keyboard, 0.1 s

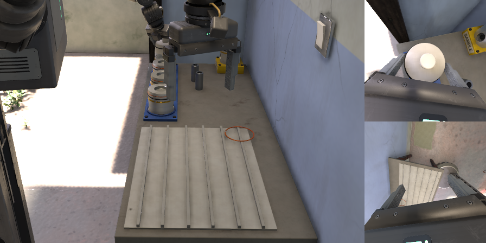R 40 291 672, 0 100 0, -90 0 -43, 110. L -70 568 1816, 25 82 52, 90 0 -44, 100. Base. Camera 700, 1 47 88, 100 -2 0

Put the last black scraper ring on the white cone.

L> z6
